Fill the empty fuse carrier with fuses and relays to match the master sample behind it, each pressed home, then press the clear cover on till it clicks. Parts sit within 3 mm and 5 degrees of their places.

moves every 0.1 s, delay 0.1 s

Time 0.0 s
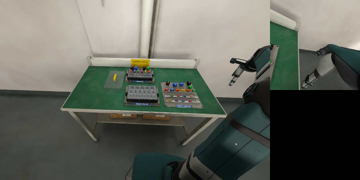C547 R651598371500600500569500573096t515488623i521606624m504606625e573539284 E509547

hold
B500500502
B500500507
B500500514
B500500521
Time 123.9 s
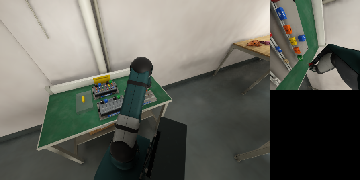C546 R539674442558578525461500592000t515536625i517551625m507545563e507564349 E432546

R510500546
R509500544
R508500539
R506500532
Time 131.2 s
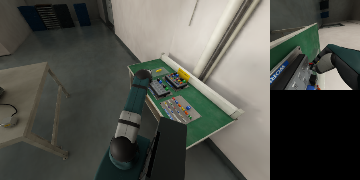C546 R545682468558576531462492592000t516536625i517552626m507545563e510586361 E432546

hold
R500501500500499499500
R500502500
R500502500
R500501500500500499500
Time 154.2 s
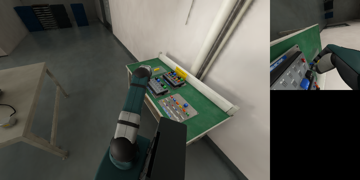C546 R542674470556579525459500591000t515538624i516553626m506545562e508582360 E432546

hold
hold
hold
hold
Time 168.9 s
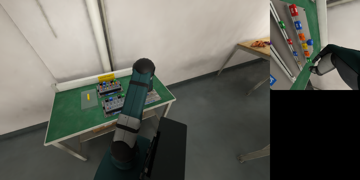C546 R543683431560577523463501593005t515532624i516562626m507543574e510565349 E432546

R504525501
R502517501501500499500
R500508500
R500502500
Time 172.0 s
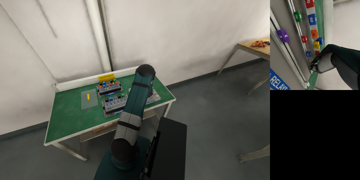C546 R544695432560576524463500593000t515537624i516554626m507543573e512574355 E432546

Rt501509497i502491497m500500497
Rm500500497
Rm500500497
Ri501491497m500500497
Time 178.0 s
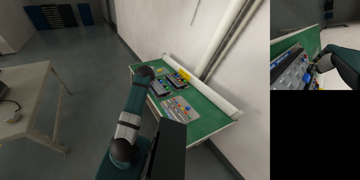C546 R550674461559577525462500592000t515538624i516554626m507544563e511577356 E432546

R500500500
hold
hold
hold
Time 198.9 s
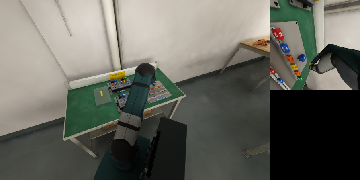C546 R552674453563573527461500592000t515538624i517553626m506545563e512572354 E432546

R499500500 B471500526
B465500531
Rt503509497 B460500537
B456499544
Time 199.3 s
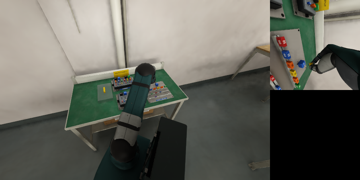C546 R552674453563573527461500592000t515538624i517553626m506545563e512572354 E432546

B453499551
R499500501 B449499556
B445498562
R500500500 B442498568
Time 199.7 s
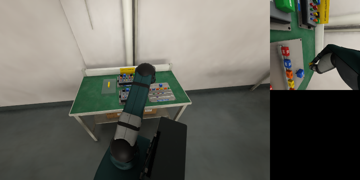C546 R552674454563573527461500592000t516538624i517553626m506545563e512572354 E432546

B439497571
B436497575
R500500500 B434497578
B433496581
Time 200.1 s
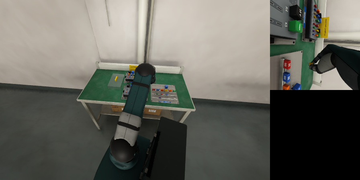C546 R552674454563573527461500592000t516538624i517553626m506545563e512572354 E432546

B431495584
B431495584
B430495583
B430495582
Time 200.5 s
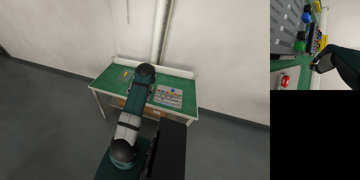C546 R551674454563573527461500592000t516538624i517553626m506545563e512572354 E432546

B431495582
B433495581
B434495579
B436495576
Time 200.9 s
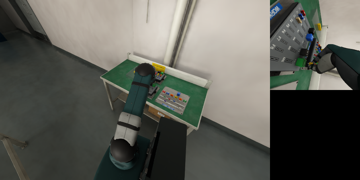C546 R551674454563573527461500592000t516538624i517553626m506545563e512572354 E432546

B438495573
B441496569
B444496565
B447496561
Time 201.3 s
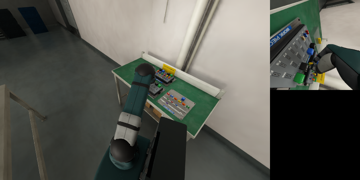C546 R551674454563573527461500592000t516538624i517553626m506545563e511572354 E432546

B451497556
B456497551
R500500500 B460497547
B465498540
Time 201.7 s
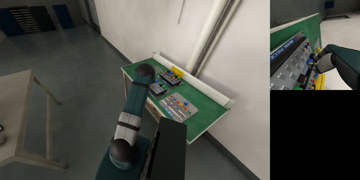C546 R551674454563573527461500592000t516538624i517553626m506545563e512572354 E432546

R501500500 B470498532
B475499526
B480499519
R500500500 B486499514
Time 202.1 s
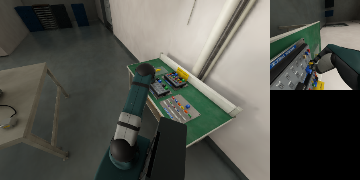C546 R552674453563573527461500592000t516538624i517553626m506545563e512572354 E432546

R500500500 B491499509
hold
R500500500
hold
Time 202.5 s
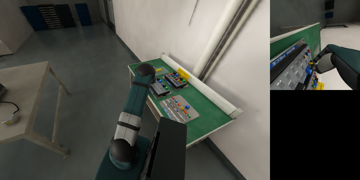C546 R552674453563573527461500592000t516538624i517553626m506545563e512572354 E432546

hold
hold
hold
hold
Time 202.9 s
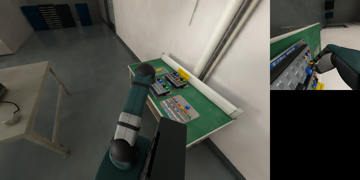C546 R552674453563573527461500592000t516538624i517553626m506545563e512572354 E432546

hold
hold
R500510502503501500500t502508498i501490496
R500520504506502501500
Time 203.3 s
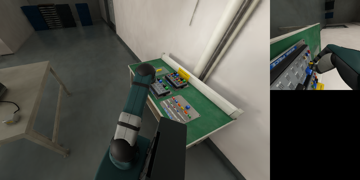C546 R552676454563572528461498592000t516538624i517553626m506545563e512574355 E432546

R500520504506502501500
R499515503505501500500
R499508501
R499503500501500500500
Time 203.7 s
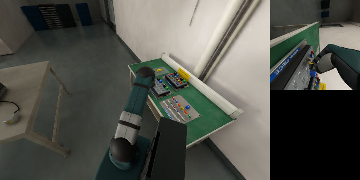C546 R552682455563571532463491593000t516537625i516553626m506545563e513579357 E432546

R500500500
hold
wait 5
R500501501
R500503501499499499500
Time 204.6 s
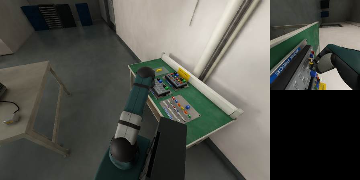C546 R552682455563571532463491593000t516537625i516553626m506545563e513579357 E432546

hold
R500501501499499499500
R500501501
R500502500
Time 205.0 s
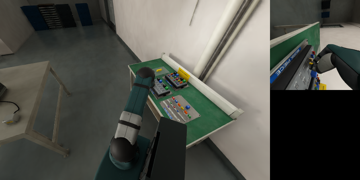C546 R552683456564570532462493592000t516537625i516553626m506545563e513580358 E432546

R500502500
hold
R500502500
R500503500
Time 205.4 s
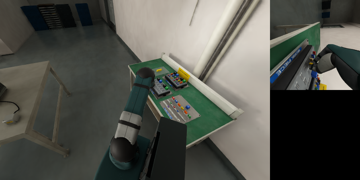C546 R552684456564570532462493592000t515537625i516553625m506545563e513581358 E432546

hold
R500502500
hold
hold
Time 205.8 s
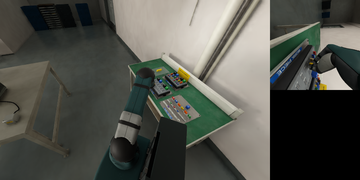C546 R552684456564570532462493592000t515537625i516553625m506545563e513581358 E432546

hold
R500502499t502516495i502486495m500500501
R500502498t503523491i504479491
R501503498i504478490
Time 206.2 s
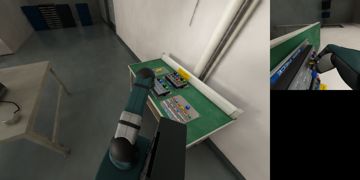C546 R552684455564570532462493592000t515539624i516553626m506545563e513581358 E432546

R501505498i505476489
R501506498m500500499
R501507497
hold
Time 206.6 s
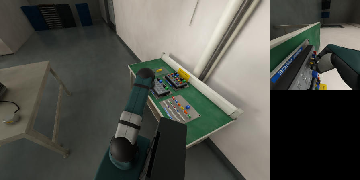C546 R552685455564570532462493592000t514539624i516554626m506545563e513581358 E432546

hold
hold
R501506498
hold
hold
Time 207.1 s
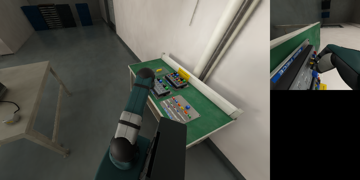C546 R552685455564570532462492592000t514539624i516554626m506545563e513581358 E432546

R501508498t505522491i505475488
R502509497t505523490i505474487
R502510497
R502511497498501501500
